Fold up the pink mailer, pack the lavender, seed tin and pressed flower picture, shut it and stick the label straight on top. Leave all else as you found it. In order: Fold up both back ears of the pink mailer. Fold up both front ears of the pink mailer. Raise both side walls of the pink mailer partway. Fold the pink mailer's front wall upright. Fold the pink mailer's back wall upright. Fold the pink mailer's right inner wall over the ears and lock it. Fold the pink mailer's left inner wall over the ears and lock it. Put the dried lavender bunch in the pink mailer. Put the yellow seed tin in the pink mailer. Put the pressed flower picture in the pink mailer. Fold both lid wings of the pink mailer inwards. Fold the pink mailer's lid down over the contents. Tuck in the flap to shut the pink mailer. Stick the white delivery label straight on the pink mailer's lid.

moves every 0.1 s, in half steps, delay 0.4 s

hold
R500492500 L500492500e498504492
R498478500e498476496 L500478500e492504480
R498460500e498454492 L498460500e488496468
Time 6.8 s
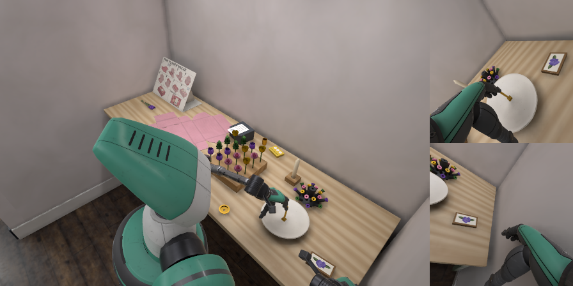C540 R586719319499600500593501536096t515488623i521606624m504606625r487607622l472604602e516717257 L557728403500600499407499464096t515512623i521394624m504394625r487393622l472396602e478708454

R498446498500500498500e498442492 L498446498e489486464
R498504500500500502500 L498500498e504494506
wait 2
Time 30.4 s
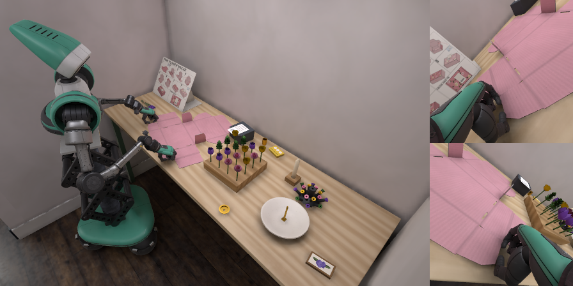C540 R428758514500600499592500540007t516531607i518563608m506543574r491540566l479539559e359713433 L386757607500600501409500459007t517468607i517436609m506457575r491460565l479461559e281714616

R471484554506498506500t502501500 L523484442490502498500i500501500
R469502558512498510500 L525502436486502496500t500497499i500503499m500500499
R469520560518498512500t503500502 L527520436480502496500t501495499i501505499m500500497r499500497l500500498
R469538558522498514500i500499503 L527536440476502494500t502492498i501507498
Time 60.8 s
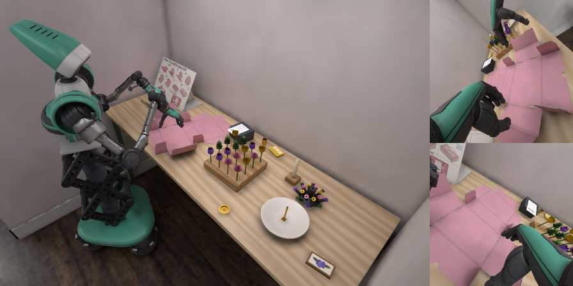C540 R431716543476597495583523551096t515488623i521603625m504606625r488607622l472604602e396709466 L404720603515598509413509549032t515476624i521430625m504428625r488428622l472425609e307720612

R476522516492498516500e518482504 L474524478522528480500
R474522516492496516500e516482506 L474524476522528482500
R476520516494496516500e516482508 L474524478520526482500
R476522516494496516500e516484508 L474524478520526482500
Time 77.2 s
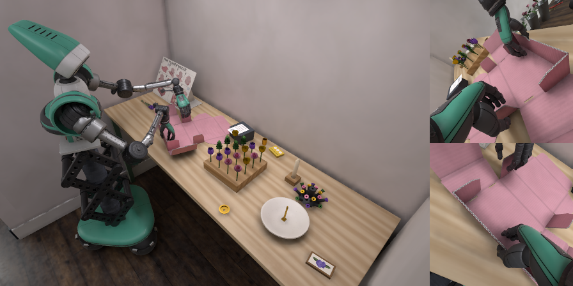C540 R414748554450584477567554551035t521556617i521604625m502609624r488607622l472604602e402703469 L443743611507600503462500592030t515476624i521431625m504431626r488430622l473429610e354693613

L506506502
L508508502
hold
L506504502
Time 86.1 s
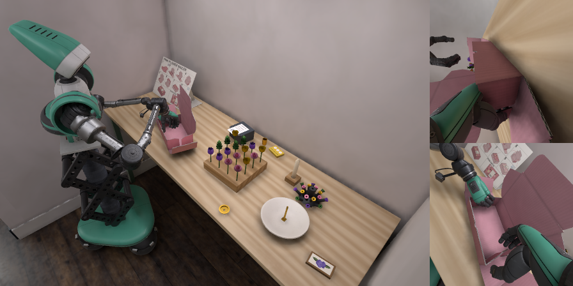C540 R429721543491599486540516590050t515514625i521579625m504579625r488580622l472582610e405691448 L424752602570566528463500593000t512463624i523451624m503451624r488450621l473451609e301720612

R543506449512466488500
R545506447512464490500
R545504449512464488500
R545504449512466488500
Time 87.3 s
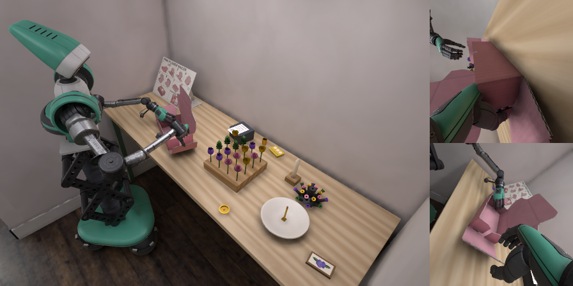C540 R453723514517596520471486595050t515514625i521579625m504579625r488580622l472582610e394682426 L424752602570566528463500593000t512463624i523451624m503451624r488450621l473451609e301720612

R508590494504498502500
R502552502
hold
hold
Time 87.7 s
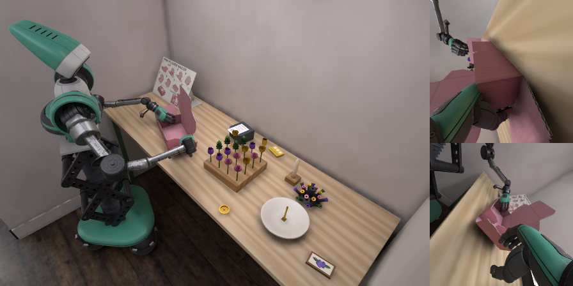C540 R460734503515593534457476587050t515514625i521579625m504579625r488580622l472582610e394688429 L424752602570566528463500593000t512463624i523451624m503451624r488450621l473451609e301720612

R502500502
hold
hold
R506502504
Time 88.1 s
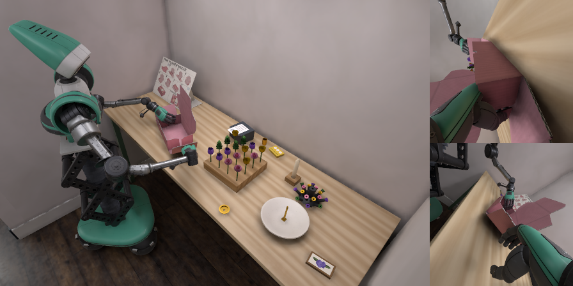C540 R461745502514592536456473586050t515514625i521579625m504579625r488580622l472582610e394693433 L424752602570566528463500593000t512463624i523451624m503451624r488450621l473451609e301720612

hold
hold
hold
L500520502502500500500
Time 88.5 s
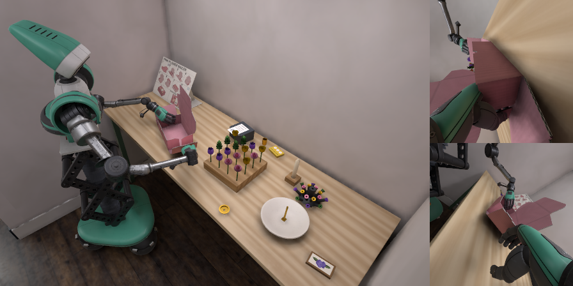C540 R461745502514592535456474586050t515514625i521579625m504579625r488580622l472582610e394693433 L424752602570566528463500593000t512463624i523451624m503451624r488450621l473451609e301720612

L502520502504500500500
L502520502504500502500
L500520502504500502500
hold
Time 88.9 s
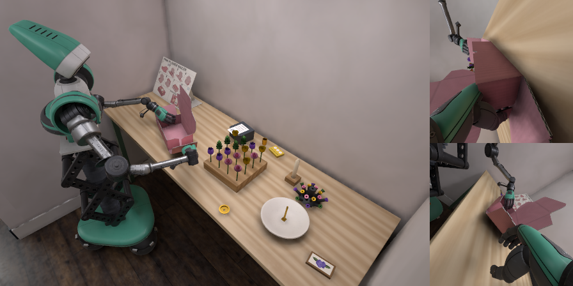C540 R461746502514592535456474586050t515514625i521579625m504579625r488580622l472582610e394693434 L424752602570566528463500593000t512463624i523451624m503451624r488450621l473451609e301720612

hold
L500520504
hold
R500500504
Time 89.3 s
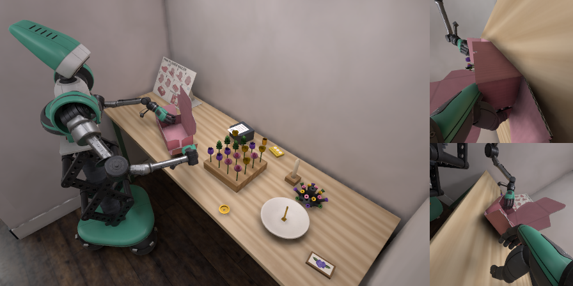C540 R461746502514592535456474586050t515514625i521579625m504579625r488580622l472582610e394693433 L424752602569566529463497593000t512463624i523451624m503451624r488450621l473451609e301720612

R492494520e500494494
R483486536e498492492
R479480546
R481478548
R481478546
R483478546
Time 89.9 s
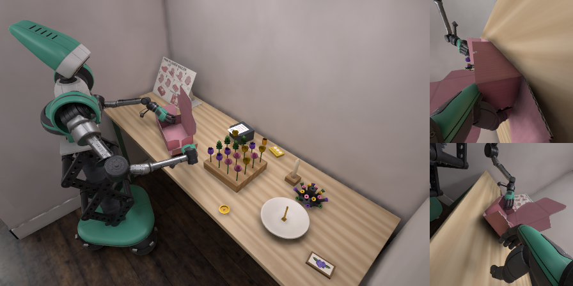C540 R460745504514592535456474586050t515514625i521579625m504579625r488580622l472582610e394692433 L424752602569566529463497593000t512463624i523451624m503451624r488450621l473451609e301720612

R481480548
R481482550m500501500
R481484550
R481486548
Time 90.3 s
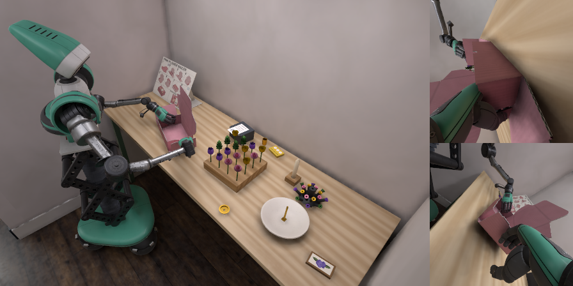C540 R456740513514592535456474586050t515514625i521579625m504579625r488580622l472582610e394692433 L424752602569566529463497593000t512463624i523451624m503451624r488450621l473451609e301720612

R481488550502500502500
R481494550504500502500
R481496552506498502500
R483498550506498502500e508510518
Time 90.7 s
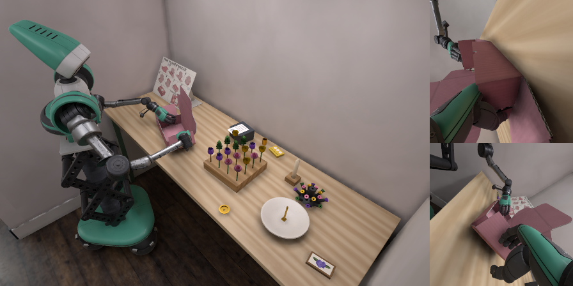C540 R452736523514592535456474586050t515514625i521579625m504579625r488580622l472582610e395693434 L424752602569566529463497593000t512463624i523451624m503451624r488450621l473451609e301720612

R483500552508498504500i500503500e506512522
R483504550510498504500e504516524
R483510550514496504500i500503500
R485520548514496502500i500503500
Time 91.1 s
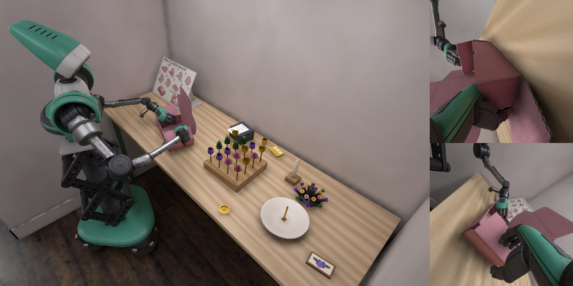C540 R448734533513591538456471585049t515514625i521577625m504580625r488580622l472582610e396695437 L424752602569566530463497593000t512463624i523451624m503451624r488450621l473451609e301720612

R491528544514496500500
R495534540512496498500
R496534526506500490500
R496528512500504482500
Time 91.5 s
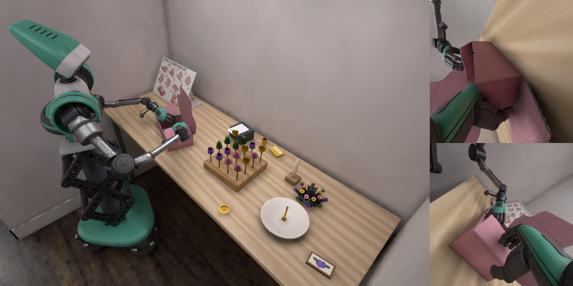C540 R444735543510588546455463581050t515514625i521579625m504580625r488580622l472582610e397698442 L424752602569566530463497593000t512463624i523451624m503451624r488450621l473451609e301720612

R494526506496504476500
R494524506496504476500t501504500i500499501
R496516506498502484500t501505500
R498510504498502494500i501498501
